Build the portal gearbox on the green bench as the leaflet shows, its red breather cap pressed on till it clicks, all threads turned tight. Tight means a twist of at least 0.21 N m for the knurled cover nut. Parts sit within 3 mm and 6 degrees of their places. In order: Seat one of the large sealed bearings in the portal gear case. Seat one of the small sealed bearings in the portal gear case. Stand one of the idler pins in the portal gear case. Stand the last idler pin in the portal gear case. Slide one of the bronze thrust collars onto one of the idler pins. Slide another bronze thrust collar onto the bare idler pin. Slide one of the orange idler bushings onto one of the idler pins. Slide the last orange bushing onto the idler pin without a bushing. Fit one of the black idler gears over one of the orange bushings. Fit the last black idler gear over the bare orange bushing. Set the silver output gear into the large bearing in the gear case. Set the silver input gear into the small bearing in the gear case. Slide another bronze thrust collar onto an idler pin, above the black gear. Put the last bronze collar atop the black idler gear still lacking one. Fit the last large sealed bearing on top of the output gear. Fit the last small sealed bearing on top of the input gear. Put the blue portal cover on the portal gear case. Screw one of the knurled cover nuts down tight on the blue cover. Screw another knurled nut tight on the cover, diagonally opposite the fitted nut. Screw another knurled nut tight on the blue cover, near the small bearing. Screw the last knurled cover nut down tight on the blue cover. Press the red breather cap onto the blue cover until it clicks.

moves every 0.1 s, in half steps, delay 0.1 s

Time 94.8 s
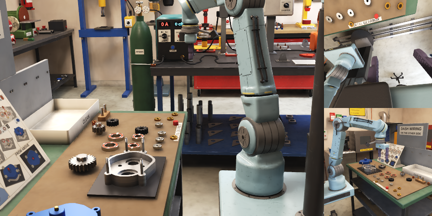C517 R527571629500600499512501599072e563514555

hold
R487508489500498500500
R467522472500494500500
R446536456500490500500
R435544447500488500500
R429546443500486500500
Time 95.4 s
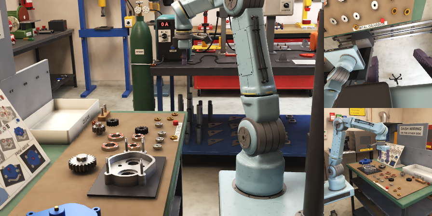C517 R517578620500600499505501600072e561513553

R429548441500486500500
R429548441500488500500
R431546443500488502500
R431546443500486502500
R431548443500486500500
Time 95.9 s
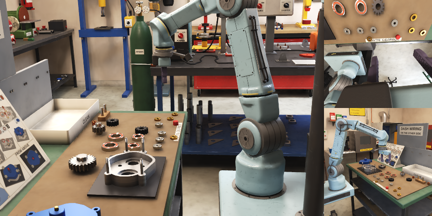C517 R498591604500600499493501600072e555514552

R427548441500486500500
R427548441500488500500
R431546441500488502500
R431546443500488502500
R431546443500488500500
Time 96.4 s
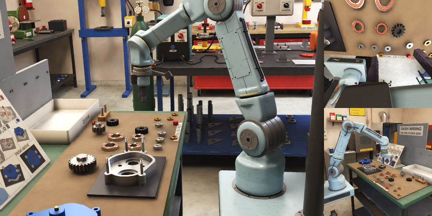C517 R478604588500600500480500598072e544517555

R429548441500486500500
R429548441500486502500
R429548441502486502500
R433548445500488500500
R442548451500490500500
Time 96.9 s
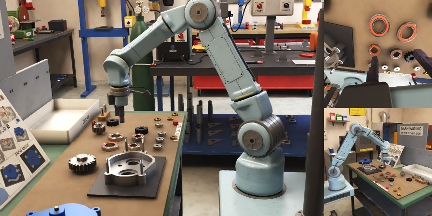C517 R459618572500600500468500595072e528525557

R460548468
R481548485e473522513
R496538498
R500524502
R500512498
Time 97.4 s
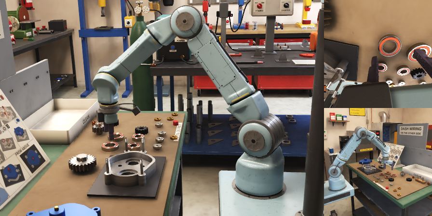C517 R454629568500600500466500594072e520530560

hold
hold
hold
R502520500
R502538498
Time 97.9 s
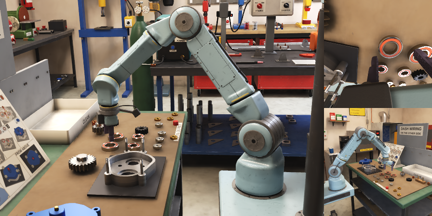C517 R454631568500600500466500594072e519531560

R500538500
R500524502
R500514504
R498508504
R498504502
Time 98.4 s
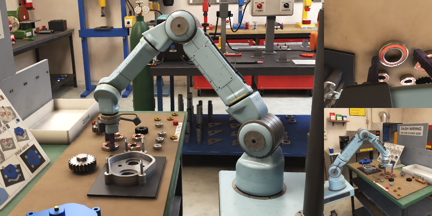C517 R454637568500600500466500594072e516533561

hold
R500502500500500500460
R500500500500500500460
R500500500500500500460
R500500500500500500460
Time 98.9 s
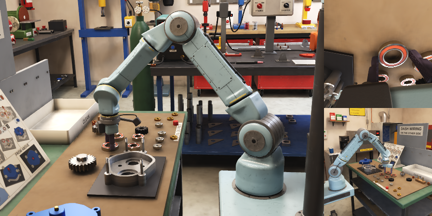C517 R454638568500600500466500594061e516534561

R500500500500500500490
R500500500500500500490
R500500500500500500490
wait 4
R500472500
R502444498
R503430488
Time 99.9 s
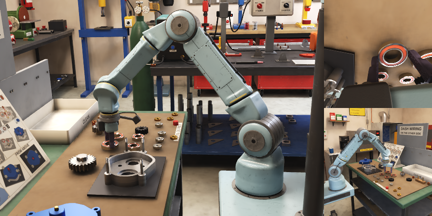C517 R454632568500600500466500594062e519531560

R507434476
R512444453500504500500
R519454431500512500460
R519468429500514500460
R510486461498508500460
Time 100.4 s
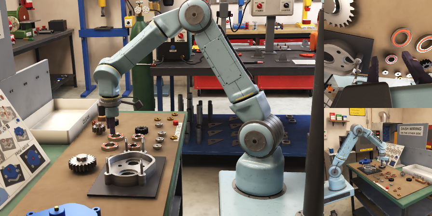C517 R458618555499600501472499596039e527523550

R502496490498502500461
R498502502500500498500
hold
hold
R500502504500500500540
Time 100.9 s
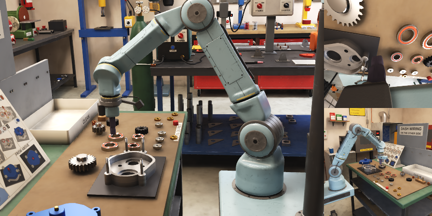C517 R458617553500600500474500596000e527523550

R495512522500496500540
R488524543500490500540
R483534561500486500540
R485538563500486500540
R490538545500492500540
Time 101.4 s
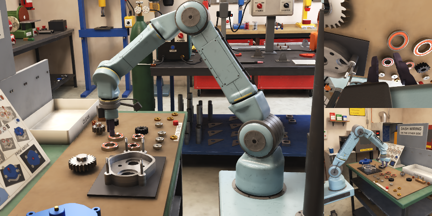C517 R455624565500600500465500594046e522528557

R495532520
R498522506
R500516502
hold
hold
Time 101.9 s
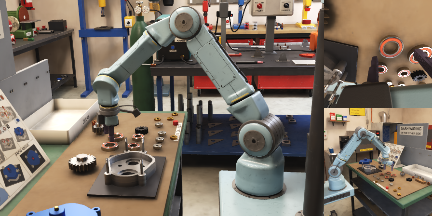C517 R454630568500600500464500593072e519530559

hold
R500518500
R498536500
R498538500
R498526502
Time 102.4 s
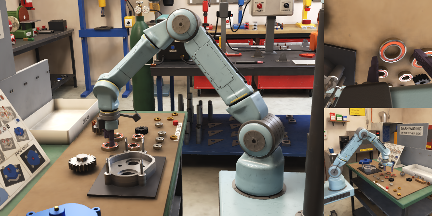C517 R454636568500600500464500593072e517533560

R498516502
R498508504
R500504502
hold
hold
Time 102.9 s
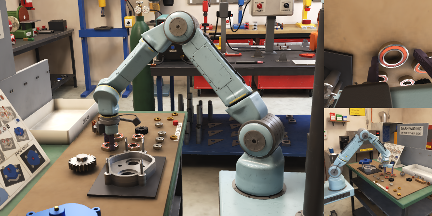C517 R454638568500600500464500593072e515534561

R500500500500500500460
R500500500500500500460
R500500500500500500460
R500500500500500500460
R500500500500500500490
R500500500500500500490
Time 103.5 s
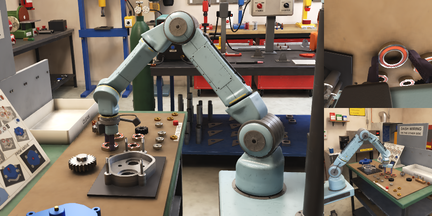C517 R454638568500600500464500593061e515534561

R500500500500500500490
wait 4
R500472500
R500444498
R503430488
R507432474
R514440451500504500500
